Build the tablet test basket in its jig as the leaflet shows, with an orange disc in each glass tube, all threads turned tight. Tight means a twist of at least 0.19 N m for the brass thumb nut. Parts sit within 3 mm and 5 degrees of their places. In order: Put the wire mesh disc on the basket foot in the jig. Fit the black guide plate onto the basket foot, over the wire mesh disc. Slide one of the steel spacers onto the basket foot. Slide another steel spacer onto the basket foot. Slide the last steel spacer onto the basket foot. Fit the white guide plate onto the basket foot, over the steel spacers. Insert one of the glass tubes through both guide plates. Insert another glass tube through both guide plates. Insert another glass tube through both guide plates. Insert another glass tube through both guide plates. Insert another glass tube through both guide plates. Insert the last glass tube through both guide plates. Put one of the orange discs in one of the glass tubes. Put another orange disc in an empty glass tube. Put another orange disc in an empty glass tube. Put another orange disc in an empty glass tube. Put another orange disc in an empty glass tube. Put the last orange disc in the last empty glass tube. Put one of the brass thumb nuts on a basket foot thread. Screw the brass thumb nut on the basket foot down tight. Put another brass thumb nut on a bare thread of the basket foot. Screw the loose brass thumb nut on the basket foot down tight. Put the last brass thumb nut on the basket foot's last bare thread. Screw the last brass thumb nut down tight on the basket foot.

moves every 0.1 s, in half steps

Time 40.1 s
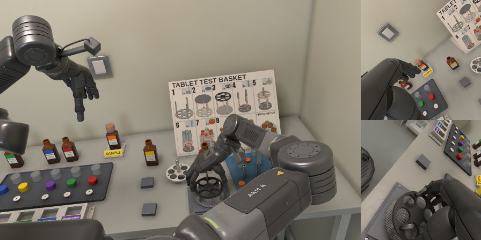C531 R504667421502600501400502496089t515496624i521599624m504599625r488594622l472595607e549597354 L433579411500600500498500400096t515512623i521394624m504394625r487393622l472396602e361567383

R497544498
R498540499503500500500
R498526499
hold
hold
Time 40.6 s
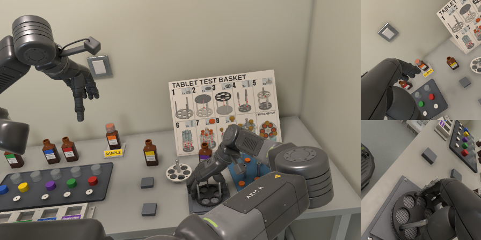C531 R504675421502600502400502496089t515496624i521599624m504599625r488594622l472595607e549601355 L433579411500600500498500400096t515512623i521394624m504394625r487393622l472396602e361567383

hold
Rt500506501i499495501m500499500
Rt501500500i500500501m500500501
Rt500499500i500501500m500501500r500501500l500501500
Rt500498500i500501500m500502500r500502500l500502499
Rt500498500i500502499m500503499r500503500l500503499
Rt500498500i500503500m500503500r500504500l500504498
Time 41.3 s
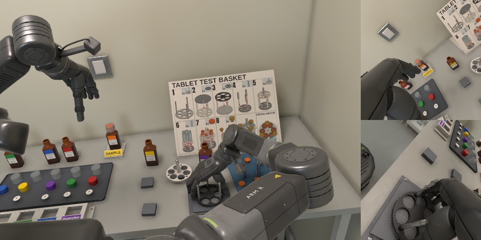C531 R504675421502600502400502496094t515493624i521602624m504601625r488596622l473595607e549601355 L433579411500600500498500400096t515512623i521394624m504394625r487393622l472396602e361567383

Rt500494499i500507499m500505500r500508500l500508496
Rt500493498i500503500r500508500l500508496
Ri500501500r500507500
Rt501497499
R497482498i500499500r500502500
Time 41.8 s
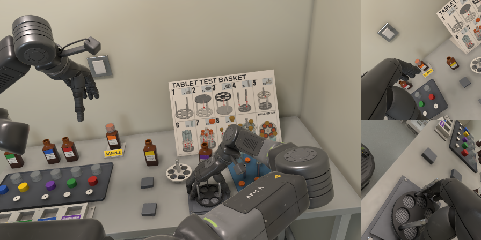C531 R504675421502600502400502496096t515486622i521607624m504606625r488606622l472604602e549601355 L433579411500600500498500400096t515512623i521394624m504394625r487393622l472396602e361567383

R500456497
R500434497t501501500
R497426498t500502501e506468492
R497424498
R498430499t499502501
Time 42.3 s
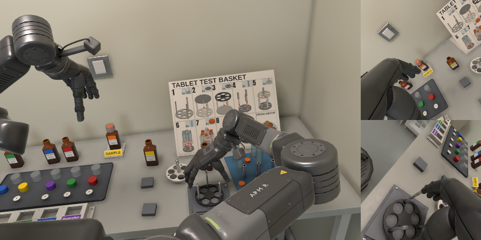C531 R504660421502600503400502496096t516487623i521606624m504606625r488607622l472604602e550595353 L433579411500600500498500400096t515512623i521394624m504394625r487393622l472396602e361567383

R498448499
R498472499
hold
hold
hold
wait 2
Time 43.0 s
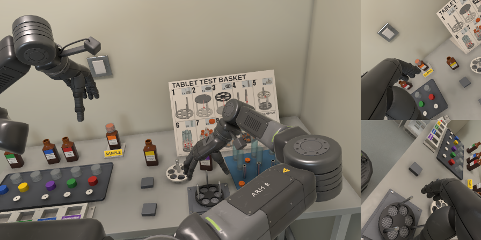C531 R505653421502600502400502496096t515488623i521606624m504606625r488607622l472604602e551593352 L433579411500600500498500400096t515512623i521394624m504394625r487393622l472396602e361567383

R494498498
hold
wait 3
Rr500498500
Ri501500500m501500500r500479501l500492504
Ri502500500m502500500r501447486l503464506
